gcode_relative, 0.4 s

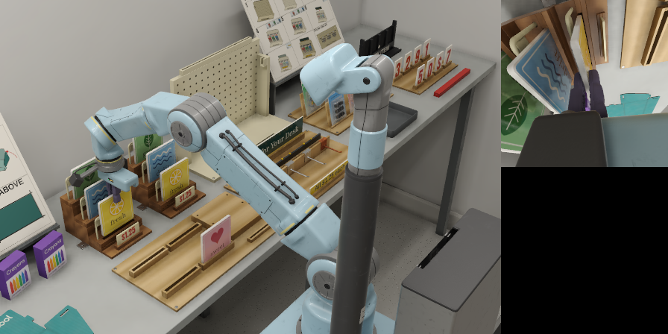R 709 25 983, 0 1 -100, -100 0 0, 6. Base. Camera -451 921 2017, 52 -65 -55, -78 -63 1

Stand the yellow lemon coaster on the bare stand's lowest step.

G91 G1 X-1.1 Y-0.2 Z-3.4 A0.0 B0.0 C0.5 S0.0
